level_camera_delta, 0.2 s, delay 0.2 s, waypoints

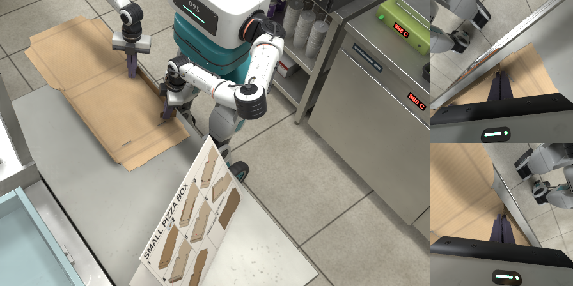R -155 1525 1261, -1 99 -15, 100 0 -7, 2. L -21 1526 1085, -14 99 -2, 16 0 -99, 2. Base. Camera 2417, 8 84 54, 100 -10 0

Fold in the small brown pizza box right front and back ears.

R510501505501471500498 L500499510500525501498 B500500500
